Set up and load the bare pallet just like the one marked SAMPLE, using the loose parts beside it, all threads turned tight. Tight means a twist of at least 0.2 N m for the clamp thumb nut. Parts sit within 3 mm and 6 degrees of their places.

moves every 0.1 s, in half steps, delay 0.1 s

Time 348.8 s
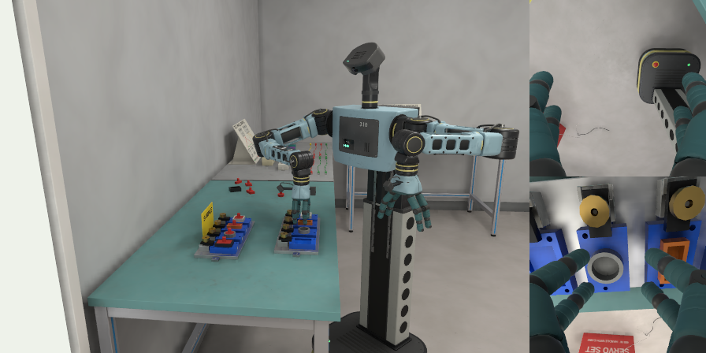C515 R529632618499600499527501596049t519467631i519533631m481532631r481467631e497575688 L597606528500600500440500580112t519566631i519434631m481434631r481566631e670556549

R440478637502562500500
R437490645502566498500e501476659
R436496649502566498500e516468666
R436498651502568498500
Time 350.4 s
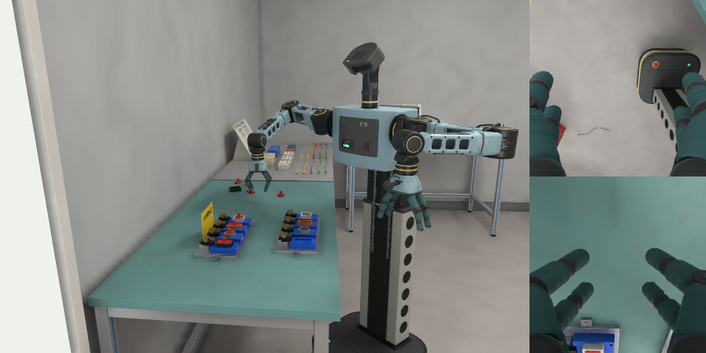C515 R487631707500600499599500487050t519467631i519533631m481533631r481467631e532550763 L596605529500600500440500580112t519566631i519434631m481434631r481566631e670556549

R436514649502568500500
R436514649502566500500e521500508
R436514649502566500500
R436516649502568502500
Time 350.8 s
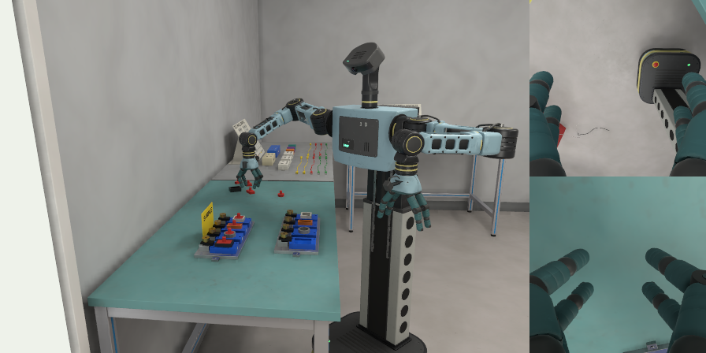C515 R476633731501600499587499451050t519467631i519533631m481533631r481467631e538548765 L596605529500600500440500580112t519566631i519434631m481434631r481566631e670556549

R436516649502568502500
R436516649502568502500
R436514647502566500500
R440514639504564501500
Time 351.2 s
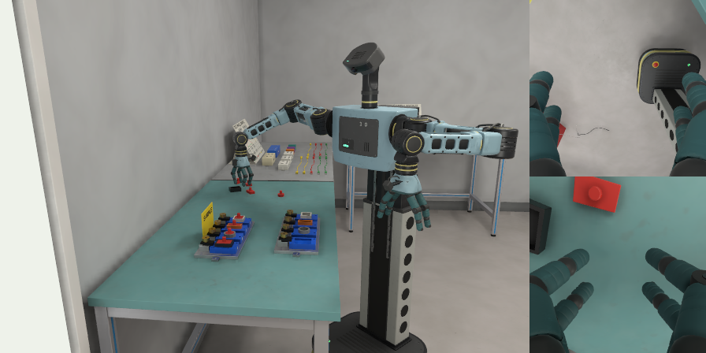C515 R466636755501600498563498422050t519467631i519533631m481533631r481467631e536550765 L596605529500600500440500580112t519566631i519434631m481434631r481566631e670556549

R444514626504558501500
R455512601504546503500
R467508571502534502500
R480504543502520502500
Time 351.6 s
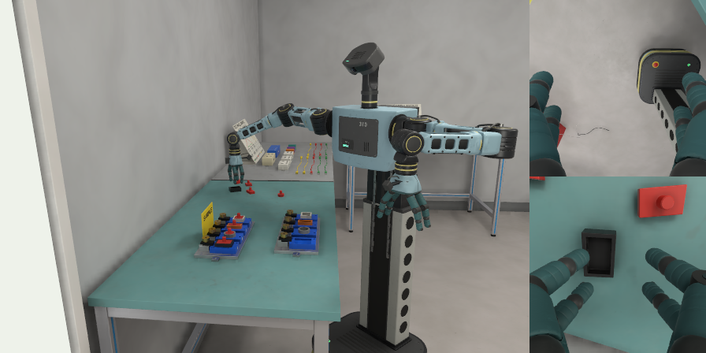C515 R456639776500600499534498406050t519467631i519533631m481533631r481467631e525555760 L596605529500600500440500580112t519566631i519434631m481434631r481566631e670556549

R490502521
hold
hold
R502498500502500500500
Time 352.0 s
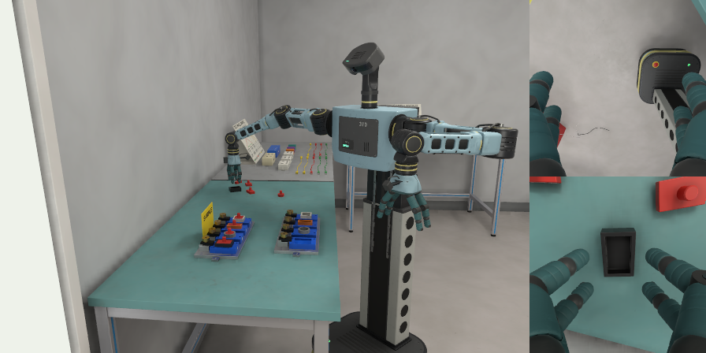C515 R455639778500600499530499405050t519467631i519533631m481533631r481467631e523556758 L596605529500600500440500580112t519566631i519434631m481434631r481566631e670556549

hold
hold
R502502500
R502518498
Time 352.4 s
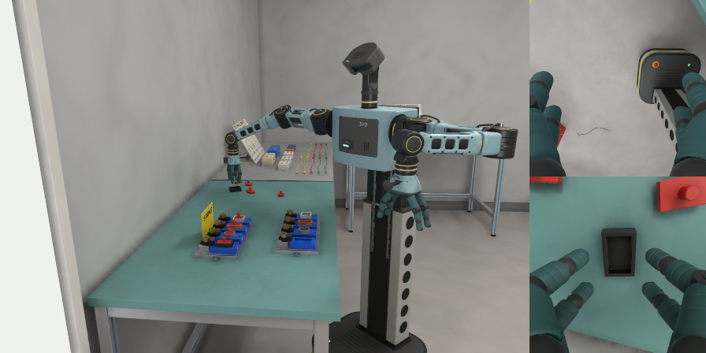C515 R455639778500600500530500405050t519467631i519533631m481533631r481467631e523556758 L596605529500600500440500580112t519566631i519434631m481434631r481566631e670556549

R502536498
R504548499
R504550501
R502542500
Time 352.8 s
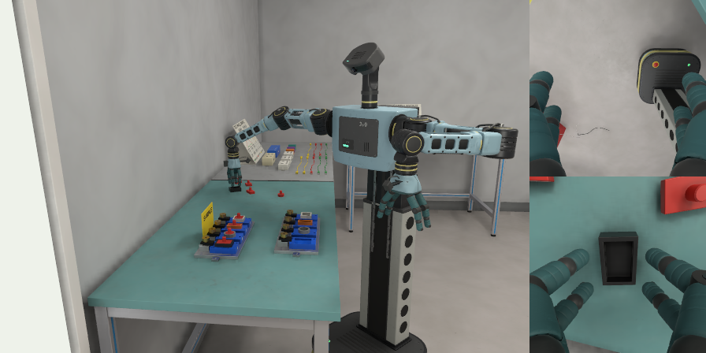C515 R455646778500600500530500405050t519467631i519533631m481533631r481467631e521558756 L596605529500600500440500580112t519566631i519434631m481434631r481566631e670556549

R502530500
R502516500
hold
hold
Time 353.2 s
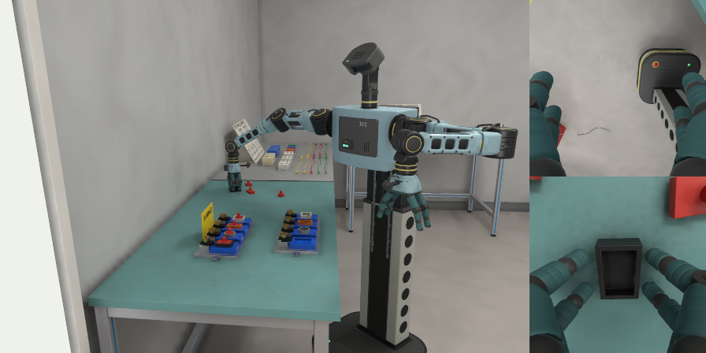C515 R455650778500600500530500405050t519467631i519533631m481533631r481467631e519560755 L596605529500600500440500580112t519566631i519434631m481434631r481566631e670556549

Rt500506500i500494500m500494500r500506500
Rt500502500i500497500m500497500r500503500
Rt500508499i500487498m500487498r500513498
Rt500505500i500495500m500495500r500505500
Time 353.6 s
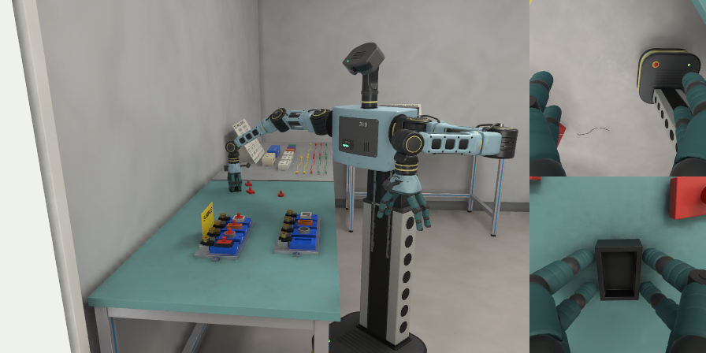C515 R455650778500600500530500405041t519471631i519528631m481528631r481472631e519560755 L596605529500600500440500580112t519566631i519434631m481434631r481566631e670556549

Ri500495500m500496500r500505500
Rt500503499i500494499m500494499r500507499
Rt500511497i500482495m500482495r500518495
Rt500518494i500471489m500472489r500528489
Rt500518494i500470488m500471488r500529488
Ri500471488r500529488
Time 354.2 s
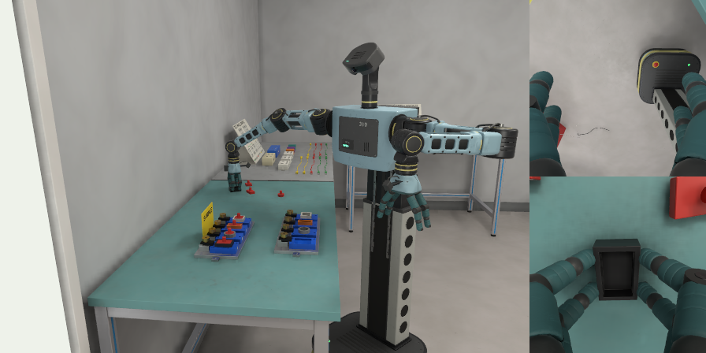C515 R455650778500600500530500405034t519475630i519525631m481525631r481475631e519560755 L596605529500600500440500580112t519566631i519434631m481434631r481566631e670556549

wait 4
R505498497
hold
hold
hold
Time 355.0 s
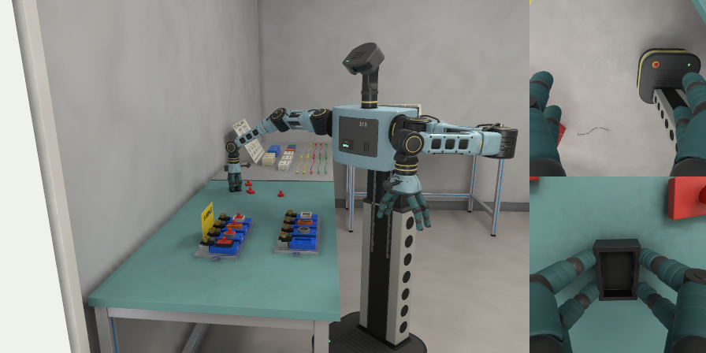C515 R455650778500600500530500405034t519475630i519525631m481525631r481475631e519559755 L596605529500600500440500580112t519566631i519434631m481434631r481566631e670556549

hold
R502484498500498500500
R505464493500496500500
R513432472500488500500
R524404447500480500500
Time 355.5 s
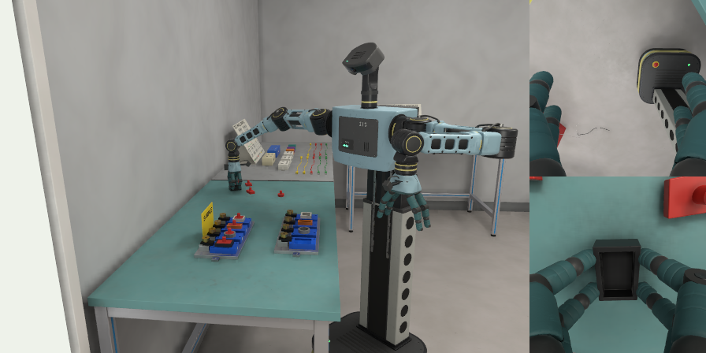C515 R456645776500600500533500405034t519475630i519525631m481525631r481475631e522557758 L596605529500600500440500580112t519566631i519434631m481434631r481566631e670556549

R536384415500466500500e581460545
R547378387500454500500
R556398364500444500500
R560426350500438500500
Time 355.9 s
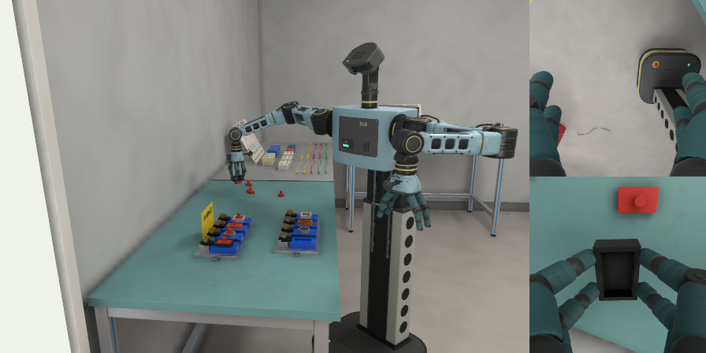C515 R462628760499600500552501415034t519475630i519525631m481525631r481475631e535550764 L596605529500600500440500580112t519566631i519434631m481434631r481566631e670556549

R563456345500436498500
R564478341498434498500
R566492341498434498500
R566496339496434497500e485508495
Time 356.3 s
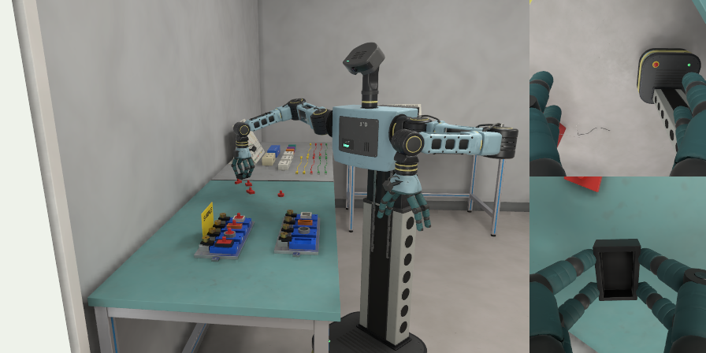C515 R470622739499600501576502435034t519475630i519525631m481525631r481475631e539548766 L596605529500600500440500580112t519566631i519434631m481434631r481566631e670556549

R566498339496434497500
R566498339498434498500
R566500339498434498500
R566500339498434498500
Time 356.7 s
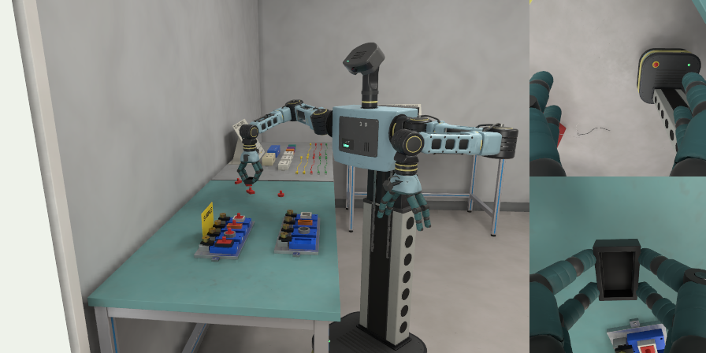C515 R482622710499600501596501470034t519475630i519525631m481525631r481475631e533550763 L596605529500600500440500580112t519566631i519434631m481434631r481566631e670556549

R566500339498434498500
R566500341498434500500
R568500342496434499500
R566500341496434499500
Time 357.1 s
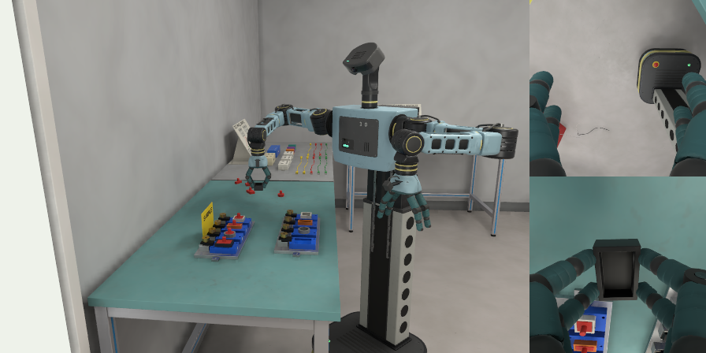C515 R492622685499600501600501506034t519475630i519525631m481525631r481475631e519556755 L596605529500600500440500580112t519566631i519434631m481434631r481566631e670556549

R566498341498434498500e394554389
R564498341498436500500e400550370
R566498341498436500500e411544355
R566498343498436500500e425540342
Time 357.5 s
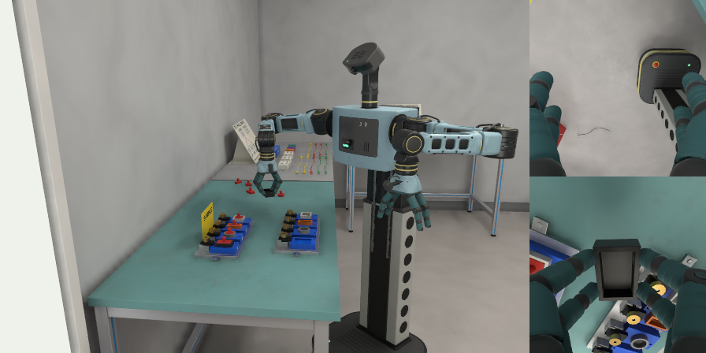C515 R502622659500600501591500541034t519475630i519525631m481525631r481475631e502564735 L596605529500600500440500580112t519566631i519434631m481434631r481566631e670556549

R566498343498434500500e441534333
R566498343498434500500e459528326
R564498343498434500500e475518325
R566498343498436500500
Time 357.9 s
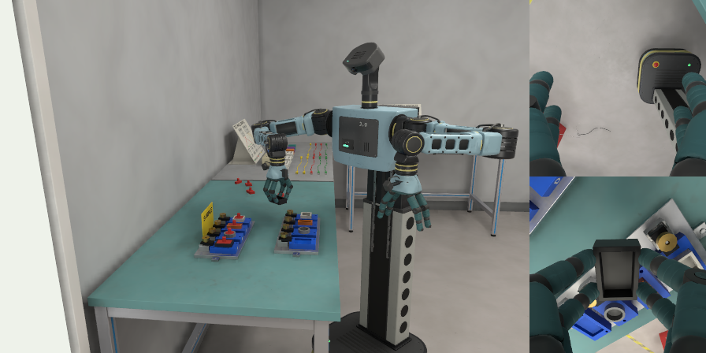C515 R512622633500600501570499571034t519475630i519525631m481525631r481475631e494569708 L596605529500600500440500580112t519566631i519434631m481434631r481566631e670556549

R564498343498436500500
R564502343498436502500
R563516347496436501500
R559534354496440501500
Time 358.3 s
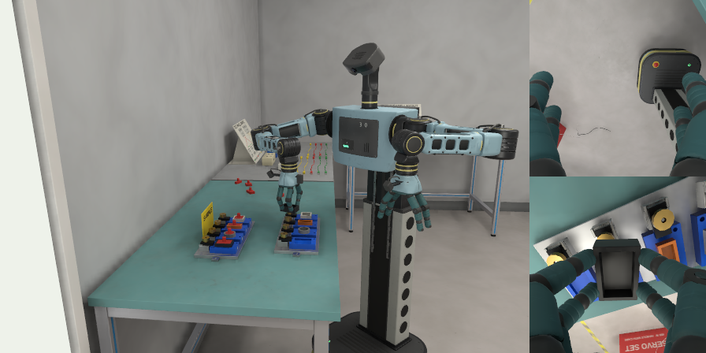C515 R521623611500600502545498589034t519475630i519525631m481525631r481475631e496570686 L596605528500600500440500580112t519566631i519434631m481434631r481566631e670556549

R551564377496448499500
R540586406496460499500
R525584440496474499500
R512568470496486501500
